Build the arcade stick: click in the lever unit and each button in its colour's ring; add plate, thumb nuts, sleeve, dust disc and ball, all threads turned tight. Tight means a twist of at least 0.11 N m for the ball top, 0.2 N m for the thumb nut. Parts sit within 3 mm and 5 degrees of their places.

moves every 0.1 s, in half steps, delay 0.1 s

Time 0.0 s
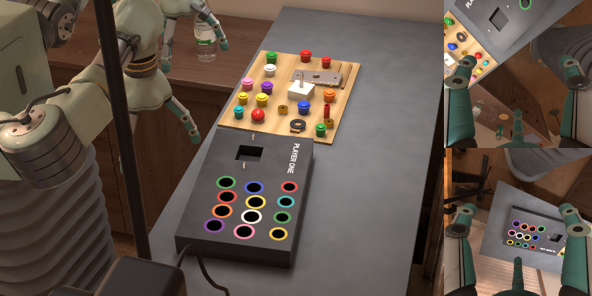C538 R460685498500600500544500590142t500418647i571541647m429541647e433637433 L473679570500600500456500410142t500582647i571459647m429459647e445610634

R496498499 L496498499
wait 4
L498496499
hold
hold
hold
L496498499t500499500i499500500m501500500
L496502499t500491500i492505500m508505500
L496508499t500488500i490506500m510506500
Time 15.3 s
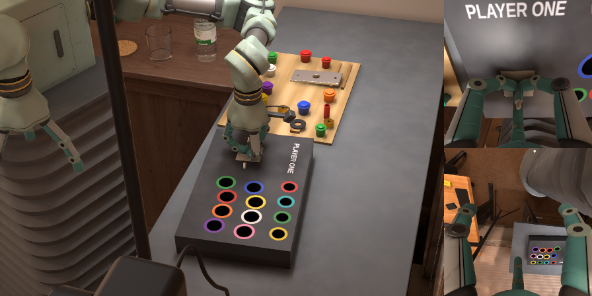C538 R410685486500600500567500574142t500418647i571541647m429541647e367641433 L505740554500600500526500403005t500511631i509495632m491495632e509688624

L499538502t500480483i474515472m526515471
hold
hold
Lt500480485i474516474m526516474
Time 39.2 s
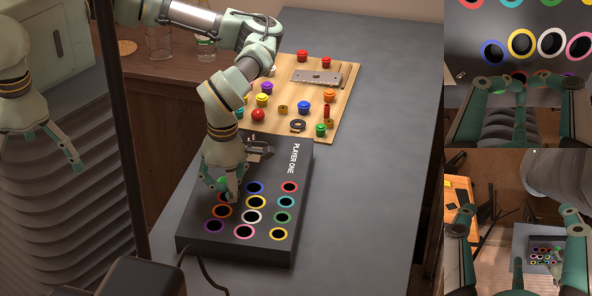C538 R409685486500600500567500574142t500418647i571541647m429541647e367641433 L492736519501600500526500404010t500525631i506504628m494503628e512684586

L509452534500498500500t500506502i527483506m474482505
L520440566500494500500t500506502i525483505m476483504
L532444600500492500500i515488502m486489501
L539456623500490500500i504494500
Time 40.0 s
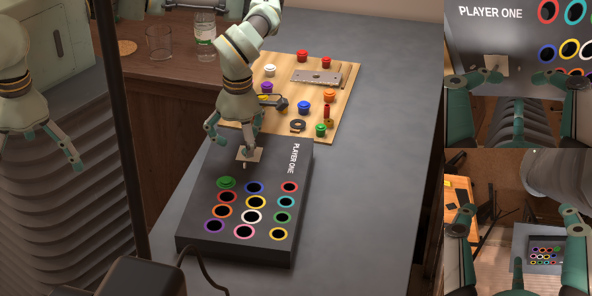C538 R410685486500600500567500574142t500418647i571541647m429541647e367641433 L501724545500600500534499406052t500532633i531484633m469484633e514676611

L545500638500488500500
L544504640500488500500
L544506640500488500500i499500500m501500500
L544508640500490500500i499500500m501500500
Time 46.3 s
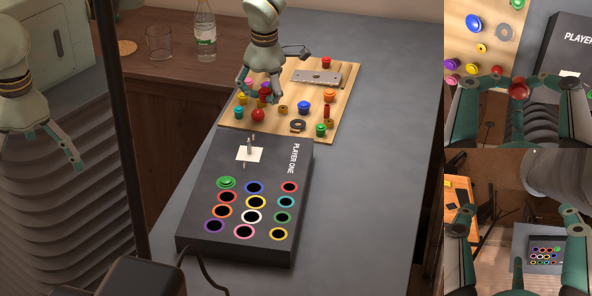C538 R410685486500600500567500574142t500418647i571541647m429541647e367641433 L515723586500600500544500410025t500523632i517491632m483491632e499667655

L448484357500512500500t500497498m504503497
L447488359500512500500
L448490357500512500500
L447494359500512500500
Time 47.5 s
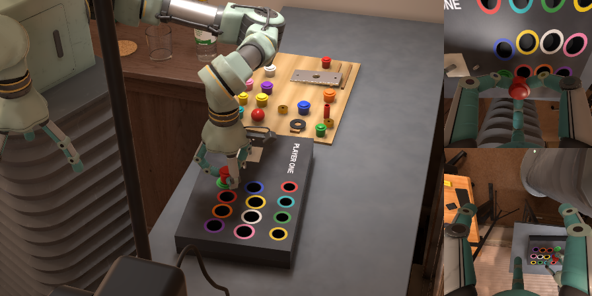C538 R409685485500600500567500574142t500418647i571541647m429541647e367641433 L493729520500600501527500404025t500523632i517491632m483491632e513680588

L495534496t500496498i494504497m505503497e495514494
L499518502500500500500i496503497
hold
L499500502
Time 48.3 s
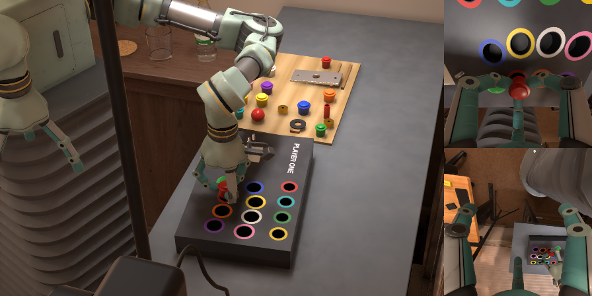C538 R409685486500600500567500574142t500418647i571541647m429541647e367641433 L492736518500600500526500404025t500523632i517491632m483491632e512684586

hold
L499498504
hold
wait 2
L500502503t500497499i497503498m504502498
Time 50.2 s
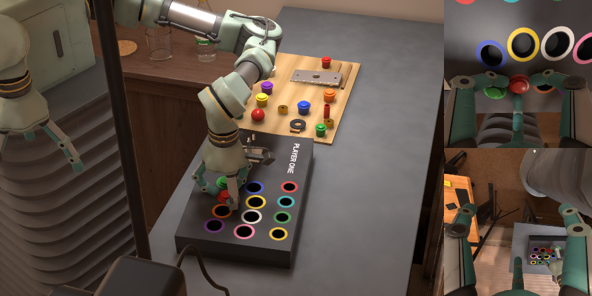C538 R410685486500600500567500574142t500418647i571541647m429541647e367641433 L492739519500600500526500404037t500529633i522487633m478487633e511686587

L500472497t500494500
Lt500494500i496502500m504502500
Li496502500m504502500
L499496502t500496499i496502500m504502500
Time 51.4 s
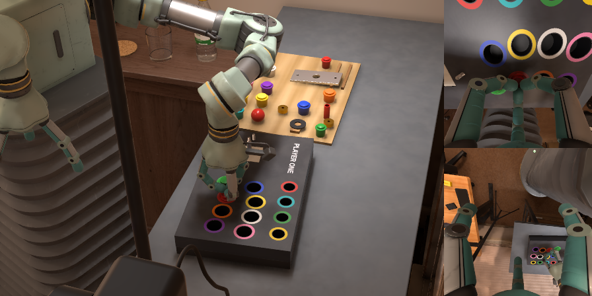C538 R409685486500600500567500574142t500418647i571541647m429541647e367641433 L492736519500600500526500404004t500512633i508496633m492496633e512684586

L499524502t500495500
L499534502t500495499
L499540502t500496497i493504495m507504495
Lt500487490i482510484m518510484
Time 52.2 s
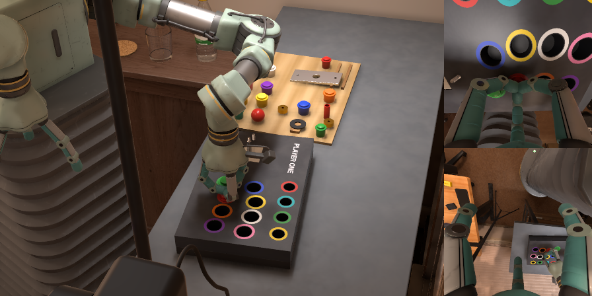C538 R409685486500600500567500574142t500418647i571541647m429541647e367641433 L492738518500600499526499404000t500506630i506497630m495496630e511685586

L499528504t500481485i473515473m525516473
L499508504t500491492i482509484m516511484
L499486504t500509501i503497498m495498498
L501470506t500524504i520488503m479489503
L503452510t500525505i522486504m477487504
L516434532
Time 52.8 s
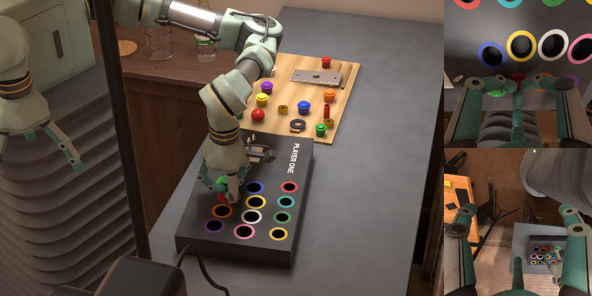C538 R410685485499600501567500574142t500418647i571541647m429541647e367641433 L493736518500600500526500404020t500521632i515492631m486492630e511684586

L531426559
L551434587500498500500t500502499
L565452606500496500500i501499500e513466608
L574472617e505478622
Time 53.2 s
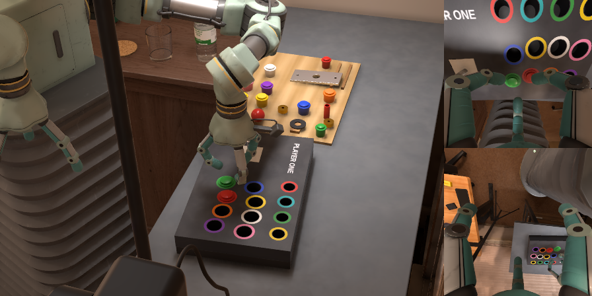C538 R409685486500600500567500574142t500418647i571541647m429541647e367641433 L498726527500600500527500404048t500533634i528485633m472484633e514677593

L576486621
L577496622500498500500
L576502621
L576506621501496498500
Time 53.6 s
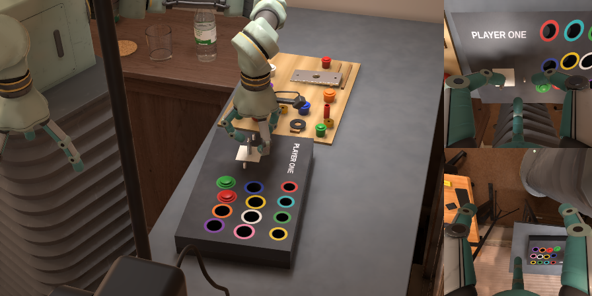C538 R410685486500600500567500574142t500418647i571541647m429541647e367641433 L511724546500600500528500404048t500533633i528484633m472484633e514673614

L575510623501496498500
L576512621
L576514621500496500500
L576516621
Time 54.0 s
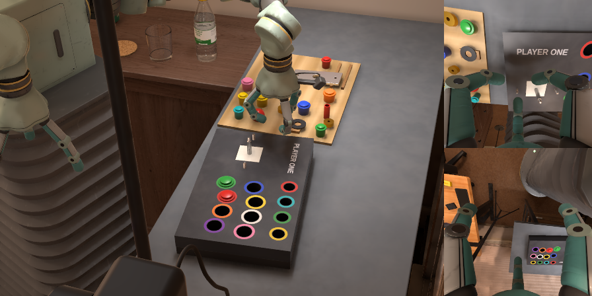C538 R410685486500600500567500574142t500418647i571541647m429541647e367641433 L523726565500600500530500405048t500533633i528484633m472484633e510671633

L576518621
L574518620501498498500
L574518620501496498500
L574518620
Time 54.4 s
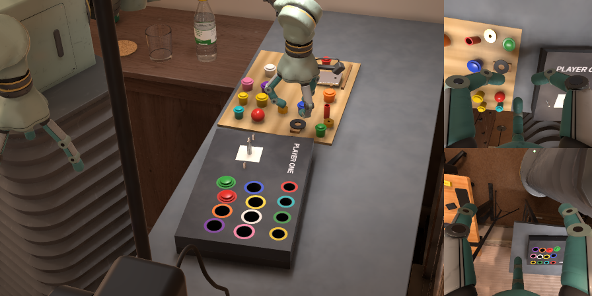C538 R410685486500600500567500574142t500418647i571541647m429541647e367641433 L535729585500600500531500405048t500533633i528484633m472484633e504668647

L574520620
L574522620500498500500
L574524617500496500500
L572528616
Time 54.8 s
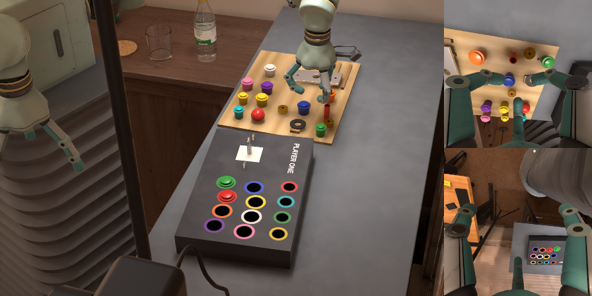C538 R410685486500600500567500574142t500418647i571541647m429541647e367641433 L548733604499600500533500406048t500533633i528484633m472484633e499666654

L567532607
L550534583
L531532554
L515522527
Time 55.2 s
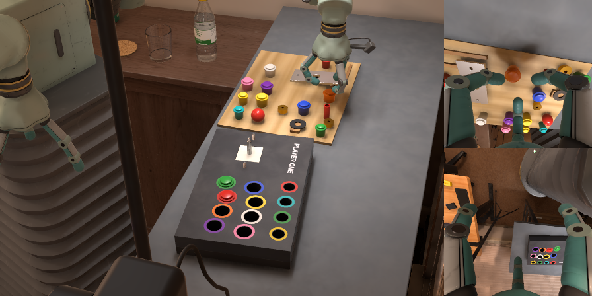C538 R410685486500600500567500574142t500418647i571541647m429541647e367641433 L558738620499600500534500406048t500533633i528484633m472484633e498667656

L504512511
hold
hold
hold
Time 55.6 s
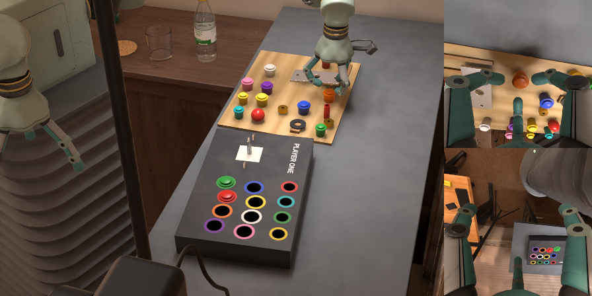C538 R410685486500600500567500574142t500418647i571541647m429541647e367641433 L560741622500600500534500406048t500533633i528484633m472484633e499668655

hold
hold
L497496498
L495496496
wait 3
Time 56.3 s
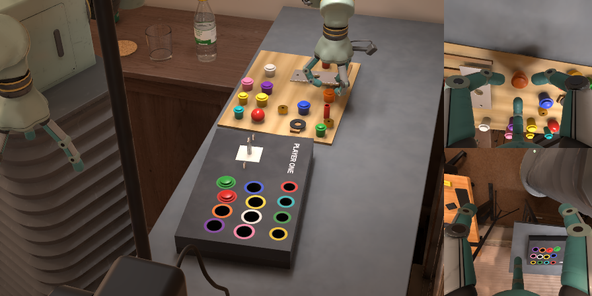C538 R410685486500600500567500574142t500418647i571541647m429541647e367641433 L559741622500600500534500406048t500533633i528484633m472484633e499668655

hold
L491512498t500495499i496502499m504502499
L487528497
L487538497m504502500
L490536497t500498500i496502500m504503500
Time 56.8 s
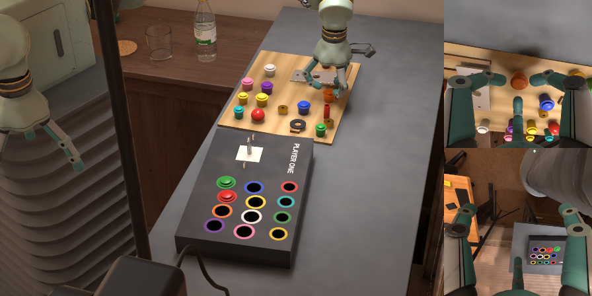C538 R410685486500600500567500574142t500418647i571541647m429541647e367641433 L559744622500600500534500406041t500528632i525486633m475485632e498668655

L494526498t500494500i496502500m504503500
L496516499i496502500m504503500
L497506500i496503500m504502500
L497498500t500498500i496503500m504502500
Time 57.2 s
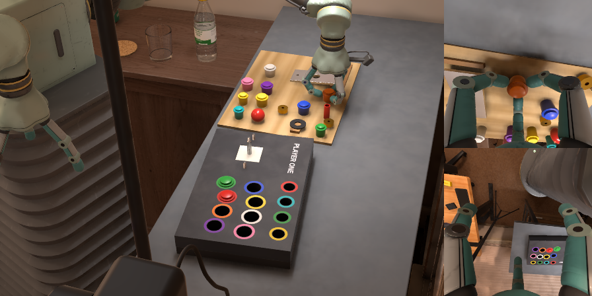C538 R410685486500600500567500574142t500418647i571541647m429541647e367641433 L558749621500600500534500406031t500523632i521488633m479488633e499670655

L496482499t500498500i496503500m505502500
L492462494t500502500i499500500m501500500
L483436477t500499498i496502497m503502497
L469418451500504497500t500496497i493503495m507504495
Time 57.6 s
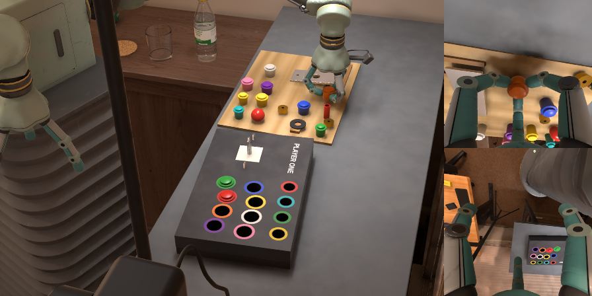C538 R410685486500600500567500574142t500418647i571541647m429541647e367641433 L558746621500600500534500406028t500523633i519490633m481489633e498669655

L453414423500506500500t500494497i491505494m509505494
L439422405500508500500
L430436391500510500500t500495498i492504496m508504496
L428450384500510500500
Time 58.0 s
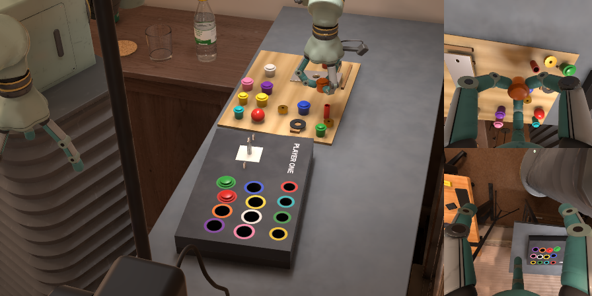C538 R410685486500600500567500574142t500418647i571541647m429541647e367641433 L551734609500600500531500405024t500521631i517491631m483491631e498666656

L426460380500512500500
L424468379500510500500
L423472378500512500500
L421476376500510500500
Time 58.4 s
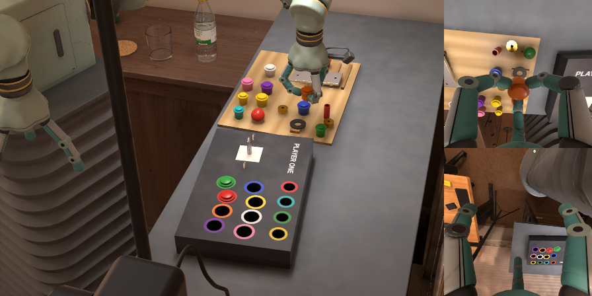C538 R410685486500600500567500574142t500418647i571541647m429541647e367641433 L540728590501600500526500403024t500521632i517491631m483491631e501667652

L422480375500512500500
L422482375499510502500
L422486375499512502500
L421486376499512502500
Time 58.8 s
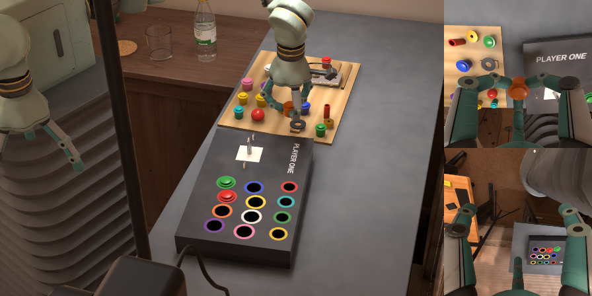C538 R410685486500600500567500574142t500418647i571541647m429541647e367641433 L528725571501600500520500402024t500521632i517491631m483491631e507670640

L421488376500512500500
L421488376500510500500
L421492376500510500500
L422494375500510500500
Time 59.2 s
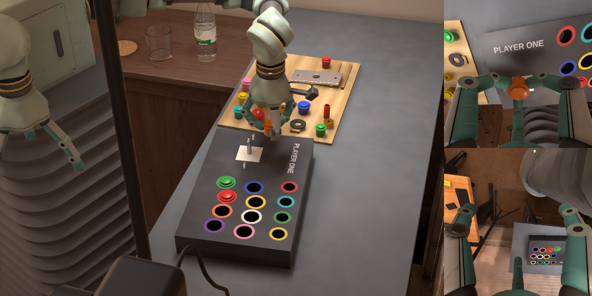C538 R410685486500600500567500574142t500418647i571541647m429541647e367641433 L516723551500600500514500401024t500521632i517491631m483491631e513672623

L422498375500512500500
L423500378500512500500
L423506378500512500500
L424514379499510502500
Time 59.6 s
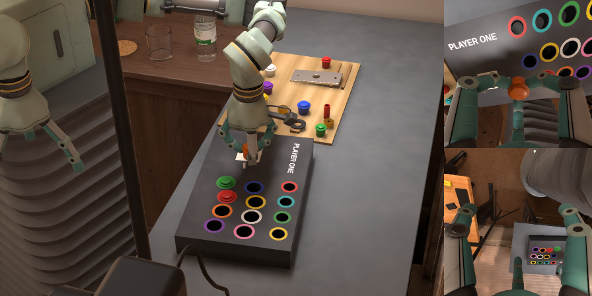C538 R410685486500600500567500574142t500418647i571541647m429541647e367641433 L504723531500600500507500400024t500521632i517491631m483491631e515674602

L426528383499510502500
L433538393497510500500
L448548423498508499500
L468548453
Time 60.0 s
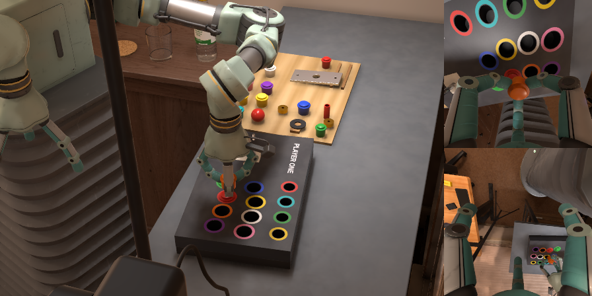C538 R409685486500600500567500574142t500418647i571541647m429541647e367641433 L494727514500600500503500400024t500521632i517491631m483491631e512677582

L485542481t500494497i493504497
L495530494
L497518500
hold
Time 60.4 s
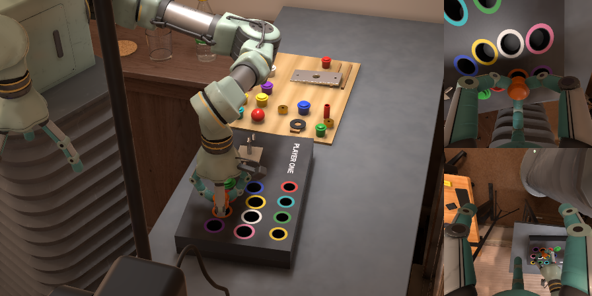C538 R409685486500600500567500574142t500418647i571541647m429541647e367641433 L490734508500600500501500400024t500521631i517491632m483491631e509681575

hold
hold
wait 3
L501496506
hold
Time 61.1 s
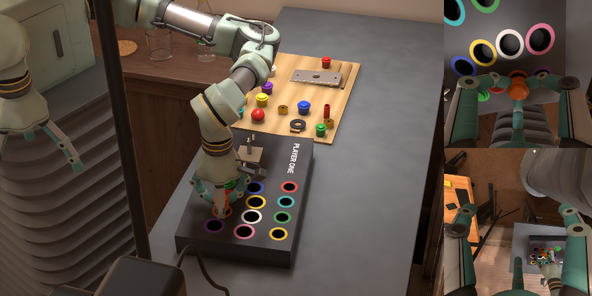C538 R409685486500600500567500574142t500418647i571541647m429541647e367641433 L490736508500600500501500400024t500521631i517491632m483490631e509682575

hold
L500498503
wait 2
L499504502t500497498i496502498m504502498
L499508502t500500499i499500500m501500500
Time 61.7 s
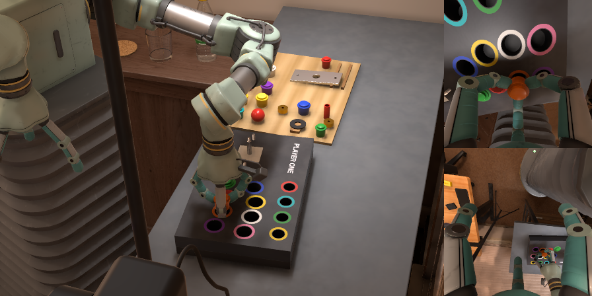C538 R409685486500600500567500574142t500418647i571541647m429541647e367641433 L490735508500600500501500400024t500521631i517491632m483490631e509682576

L499516502t500502500i501499500m499499500
L499520502t500503500i502499500m498499500
L499516502t500504500i503498499m497498499
Li503498500
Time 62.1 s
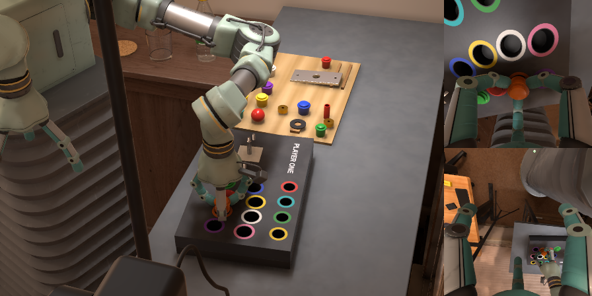C538 R409685486500600500567500574142t500418647i571541647m429541647e367641433 L490737508500600500501500400027t500523631i519490632m482490632e509684576

Lm498499500
Li502499500m498499500
Lt500500501m498499501
Li501499500
